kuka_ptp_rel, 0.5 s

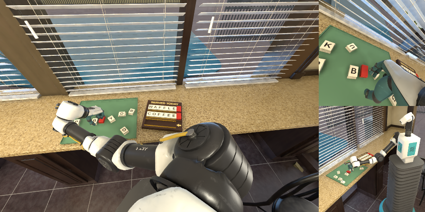R joints 45 -9 47 -40 -87 80, 610 -237 74, -2 4 -100, 27 -96 -4, 42, tips 15 18 124, 24 75 125, 6 75 125, -10 40 66, -21 39 60. Torso joints 442. Base. Head -56 46. Camera 38 -69 677, 39 -58 -72, -83 -56 0

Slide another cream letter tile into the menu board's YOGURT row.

PTP_REL {A1 0.37, A2 -0.38, A3 -0.82, A4 -0.48, A5 0.08, A6 0.46}
GRIP(42.3)
SET_base({forward 11.7, left 19.2, turn_left -2.51})
